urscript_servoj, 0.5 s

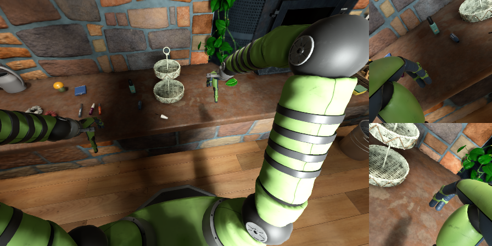R joints -28 25 -36 107 -6 13 -2, 664 -277 212, 0 0 -100, 100 0 0, 118, tips 15 -28 141, 23 110 144, 6 110 144. L joints -25 8 -39 137 38 -5 -57, 500 327 156, 0 0 -100, -100 0 0, 118, tips 15 27 141, 23 -110 144, 6 -110 144. Torso joints 86. Camera 46 -12 772, 61 -10 -79, -17 -99 0
servoj([-0.4893, 0.4434, -0.6271, 1.8756, -0.1014, 0.2272, -0.0275]) # right
rq_move(0) # right
set_thumb([0.015, -0.028, 0.141]) # right
set_index([0.023, 0.110, 0.144]) # right
set_middle([0.006, 0.110, 0.144]) # right
servoj([-0.4287, 0.1480, -0.6777, 2.3830, 0.6558, -0.0822, -0.9998]) # left
rq_move(0) # left
set_thumb([0.015, 0.027, 0.141]) # left
set_index([0.023, -0.110, 0.144]) # left
set_middle([0.006, -0.110, 0.144]) # left
set_torso([0.086])

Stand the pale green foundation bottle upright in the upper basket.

servoj([-0.4976, 0.4402, -0.6351, 1.8725, -0.0940, 0.2340, -0.0340]) # right
servoj([-0.4881, 0.1476, -0.7368, 2.3788, 0.6909, -0.0720, -1.0317]) # left
set_torso([0.075])
